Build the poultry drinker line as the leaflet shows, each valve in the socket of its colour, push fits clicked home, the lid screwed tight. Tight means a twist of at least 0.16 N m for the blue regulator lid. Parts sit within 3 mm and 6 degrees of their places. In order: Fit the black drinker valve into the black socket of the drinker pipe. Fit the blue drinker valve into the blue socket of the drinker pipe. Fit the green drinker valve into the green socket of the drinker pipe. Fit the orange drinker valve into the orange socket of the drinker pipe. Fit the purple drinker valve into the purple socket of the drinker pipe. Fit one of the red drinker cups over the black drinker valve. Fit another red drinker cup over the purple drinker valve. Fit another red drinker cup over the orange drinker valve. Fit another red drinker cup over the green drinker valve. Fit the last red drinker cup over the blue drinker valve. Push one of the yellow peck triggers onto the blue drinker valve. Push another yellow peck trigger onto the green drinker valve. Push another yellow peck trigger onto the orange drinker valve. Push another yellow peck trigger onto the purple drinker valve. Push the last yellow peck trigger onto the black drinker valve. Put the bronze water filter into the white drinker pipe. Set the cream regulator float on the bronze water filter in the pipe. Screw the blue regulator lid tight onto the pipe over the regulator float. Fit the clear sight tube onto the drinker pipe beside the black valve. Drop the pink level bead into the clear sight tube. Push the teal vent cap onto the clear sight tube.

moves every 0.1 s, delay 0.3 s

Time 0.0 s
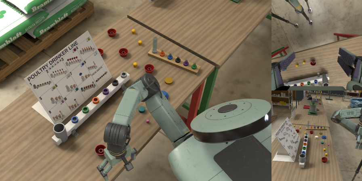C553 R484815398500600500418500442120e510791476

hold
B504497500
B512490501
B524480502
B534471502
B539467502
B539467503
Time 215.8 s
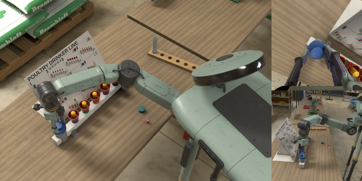C553 R410850466500600500503500600049e490803505

R500500500500446500500
R500500500500446500500
R500500500500447500500
R500500500500446500500
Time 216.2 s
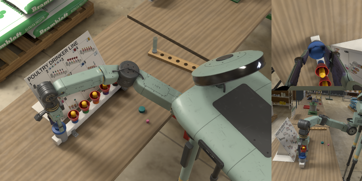C553 R410850466500600500430500572049e490805505

R500500500500445500500
R500500500500447500500
R500500500500447500500
R500500500500446500500
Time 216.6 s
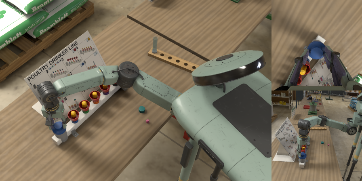C553 R410850466500600500400500499049e489807506

R500500500500447500500
R500500500500446500500
R500500500500446500500
R500500500501449500500
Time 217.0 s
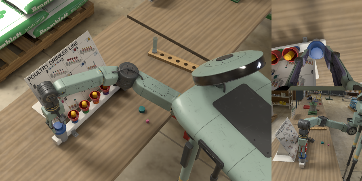C553 R410850466500600500431500427049e489809506

R500500500501468500500
R500500500500488500500
hold
R500500500500500500478
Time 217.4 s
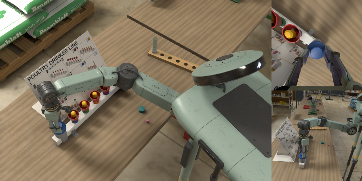C553 R410850466500600500503500400049e489810506

hold
hold
hold
hold
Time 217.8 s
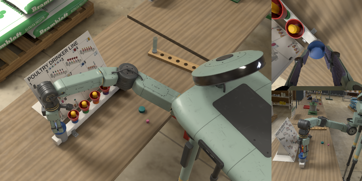C553 R410850466500600500514500401048e489810506

hold
hold
hold
R500500499500504500500
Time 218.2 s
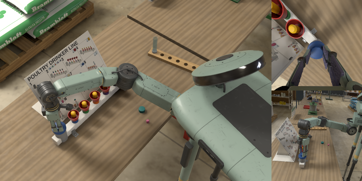C553 R410850467500600500513500401037e489810506

R500500499500522500500
R500500499500541500500
R500500499500551500500
R500500499500552500500
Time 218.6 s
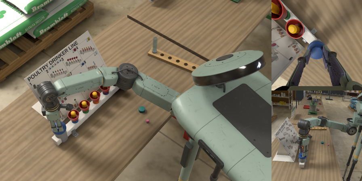C553 R410850467500600500511500401037e489810506

R500500499500553500500
R500500500500551500500
R500500500500552500500
R500500499500552500500
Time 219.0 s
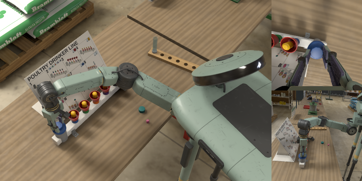C553 R410850467500600500445500416037e489808505

R500500499500552500500
R500500499500553500500
R500500500500553500500
R500500500500552500500
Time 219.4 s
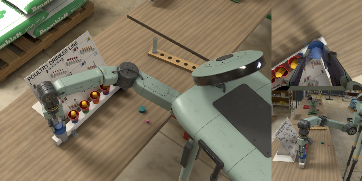C553 R410850466500600500402500478037e489807505

R500500500500551500500
R500500500500553500500e500499500
R500500499500553500500
R500500499500552500500
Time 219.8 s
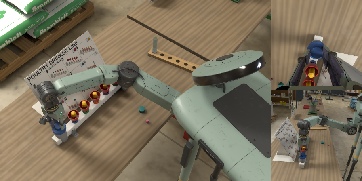C553 R410850466500600500415500553037e490805505

R500500499500552500500
R500499500500552500500
R500499500500553500500
R500499499500552500500
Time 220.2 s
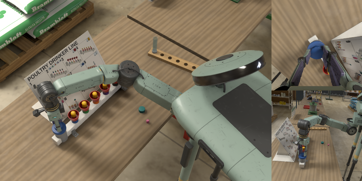C553 R410850466500600500478500598037e490804505

R500499499500552500500
R500499499500552500500
R500499499500553500500
R500499499500550500500
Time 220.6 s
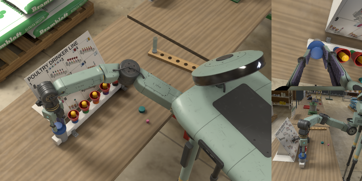C553 R410850467500600500553500585037e491802505

R500499499500533500500
hold
R500500499499506500500
hold
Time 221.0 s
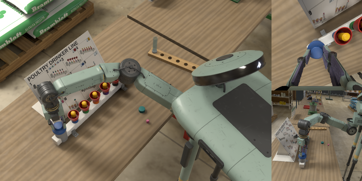C553 R410850466500600500596500528038e491799504

hold
R500500499500503500512
hold
hold
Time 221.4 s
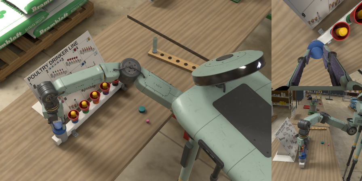C553 R410850467500600500598500518037e492799504

R500500501
hold
hold
hold
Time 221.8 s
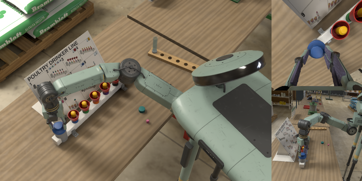C553 R410850466500600500599500516049e492799504

hold
hold
R500501500
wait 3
R501489501500498500497
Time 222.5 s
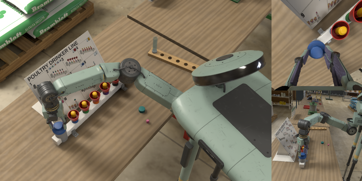C553 R410850466500600500599500516049e492799504

R503478504500495500500
R512471515500490500500
R522471527500485500500
R530475536500482500500
